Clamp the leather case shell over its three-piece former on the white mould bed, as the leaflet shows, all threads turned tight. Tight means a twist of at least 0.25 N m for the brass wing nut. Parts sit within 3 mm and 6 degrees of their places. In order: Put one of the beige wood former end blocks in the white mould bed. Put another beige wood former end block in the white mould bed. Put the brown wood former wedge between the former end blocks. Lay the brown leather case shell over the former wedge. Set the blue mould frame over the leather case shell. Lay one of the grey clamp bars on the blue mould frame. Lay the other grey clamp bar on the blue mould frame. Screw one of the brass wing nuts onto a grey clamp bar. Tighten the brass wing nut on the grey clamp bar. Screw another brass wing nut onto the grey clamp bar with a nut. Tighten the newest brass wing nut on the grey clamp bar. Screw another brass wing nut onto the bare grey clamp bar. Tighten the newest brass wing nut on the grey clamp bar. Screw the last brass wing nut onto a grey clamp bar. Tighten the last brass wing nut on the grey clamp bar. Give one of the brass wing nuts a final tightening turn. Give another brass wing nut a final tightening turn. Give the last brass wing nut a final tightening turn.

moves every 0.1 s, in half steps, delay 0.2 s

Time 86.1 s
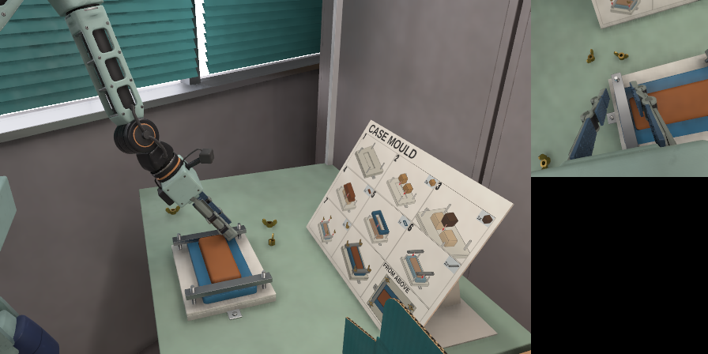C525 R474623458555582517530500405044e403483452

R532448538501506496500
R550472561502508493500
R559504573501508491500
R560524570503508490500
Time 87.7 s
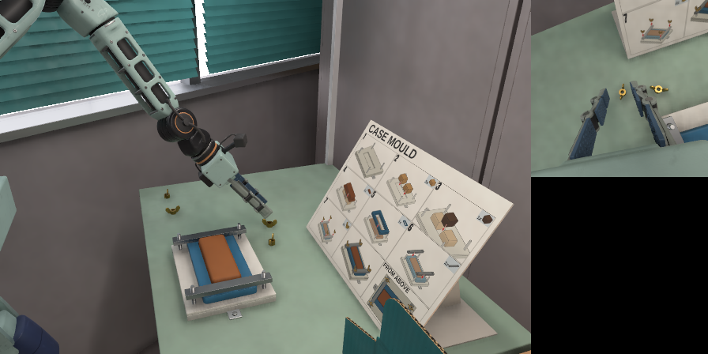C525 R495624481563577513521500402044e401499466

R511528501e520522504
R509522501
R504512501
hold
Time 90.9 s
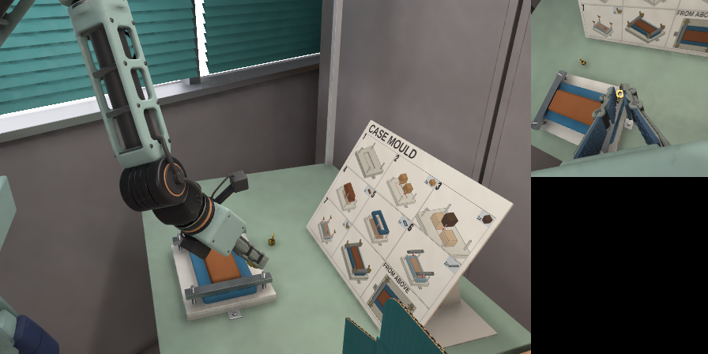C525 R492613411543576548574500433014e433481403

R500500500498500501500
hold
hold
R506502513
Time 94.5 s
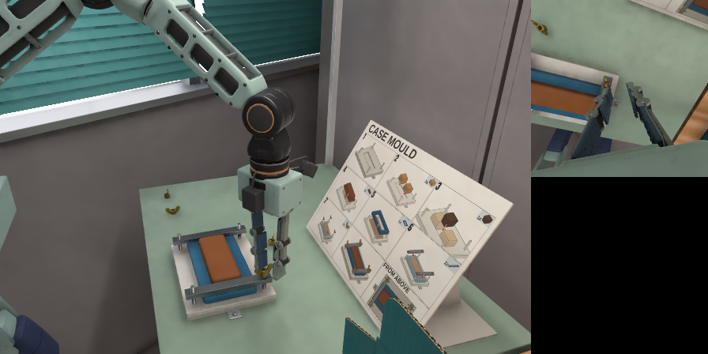C525 R499614411500600500574500433031e431493435

R503498501
hold
hold
hold
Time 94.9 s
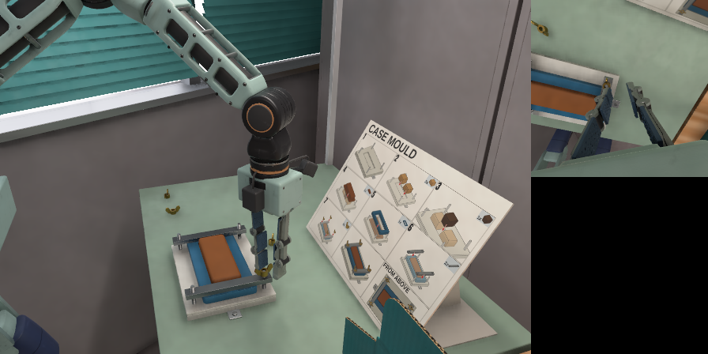C525 R499613411500600500574500433031e431493435

R500500500500500500469
hold
hold
hold
hold
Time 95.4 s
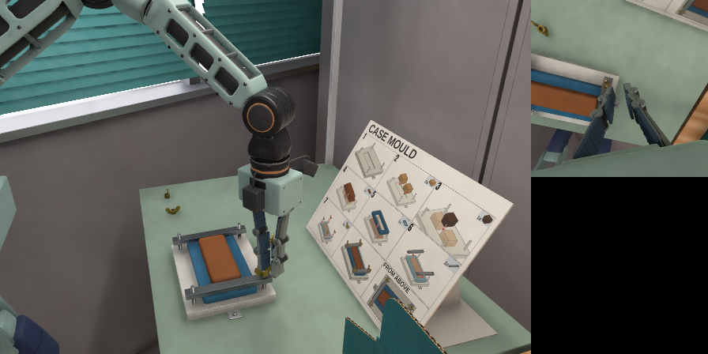C525 R499613411500600500574500433007e431493435

hold
R500506500
R499514498
R499520496
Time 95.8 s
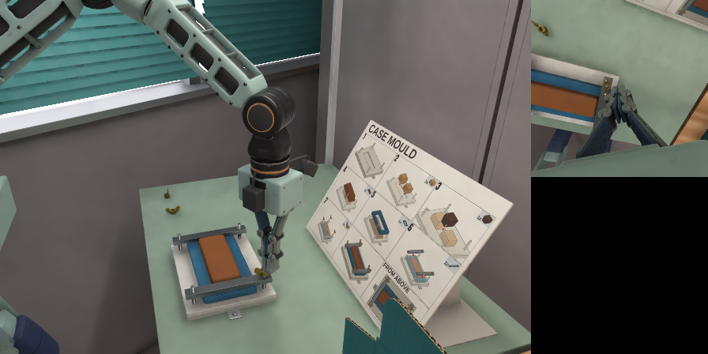C525 R499613411500600500574500433000e431493435

R499520496
R485514501
R459508503
R446502516499500498500
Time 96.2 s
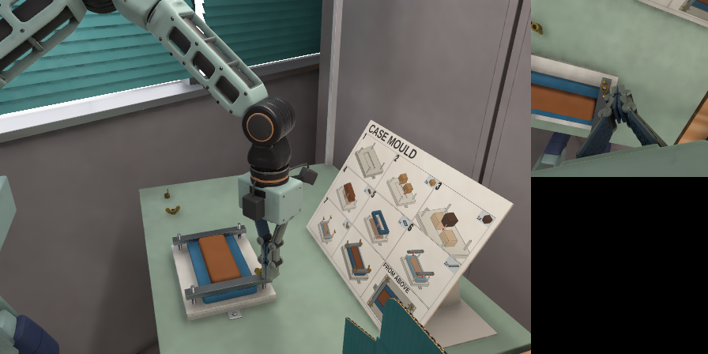C525 R499617411500600500574500433000e433494435

R450500538
R475502555
R514500559
R543500545
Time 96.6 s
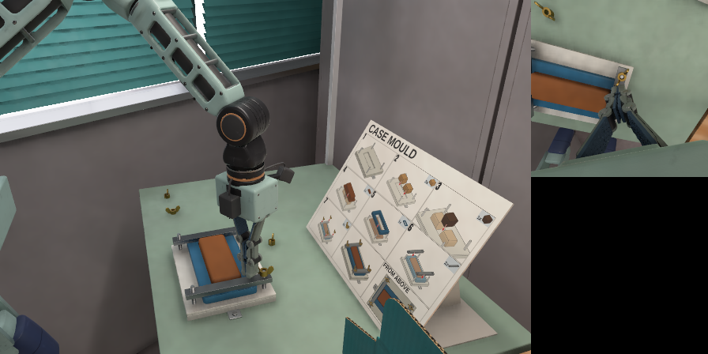C525 R489618416501600500574499433000e427490438

R559500524
R561500487
R556500460
R529500443
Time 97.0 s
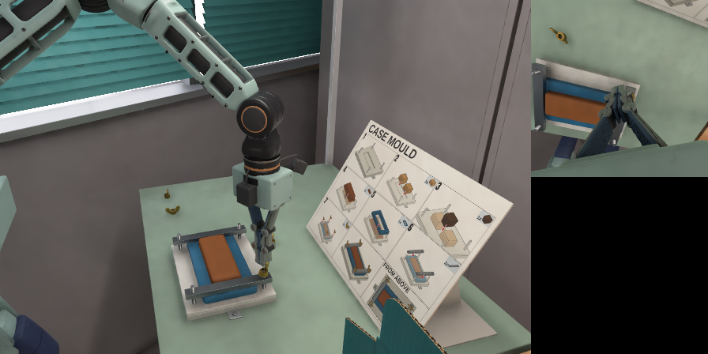C525 R497618424500600500574500433000e428494442

R490502440
R457500454
R440500474
R439500506
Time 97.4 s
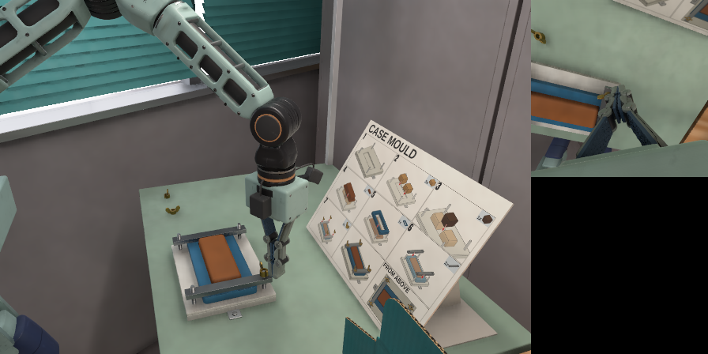C525 R501618413500600500574500433000e434497436

R445502538
R470502555
R508500561
R541500547
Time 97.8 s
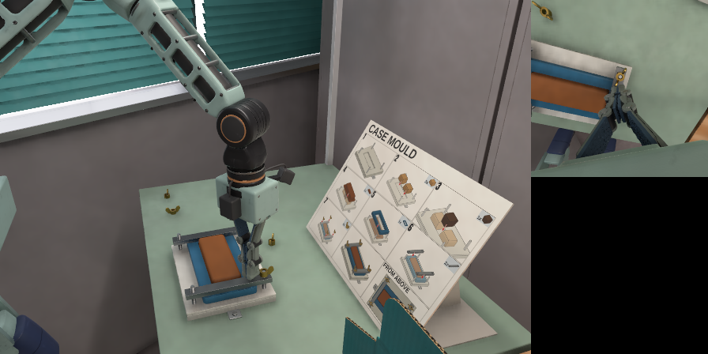C525 R489618416501600500574499433000e427490437

R558500529
R563500498
R558500465
R534500444
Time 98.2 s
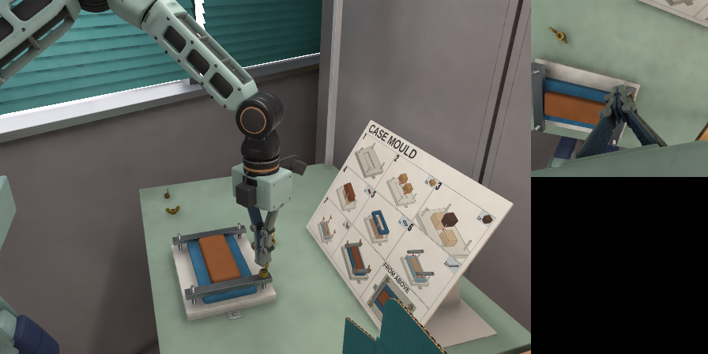C525 R497618424500600500574500433000e428494441

R494500439
R460500450
R443500469
R437502501
